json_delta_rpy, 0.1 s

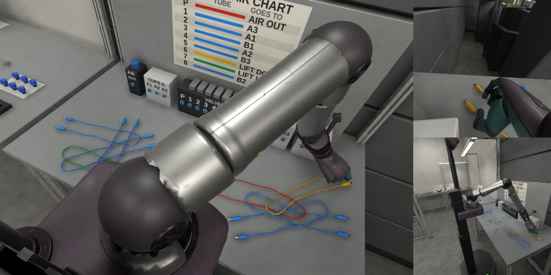R 568 -356 913, 36 -16 -92, -41 -91 0, 13, tips 17 27 107, 18 67 108, 6 43 74, -10 40 66, -22 39 60. Base. Camera -36 -107 1584, 61 22 -76, 42 -91 7

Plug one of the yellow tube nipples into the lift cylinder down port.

{}
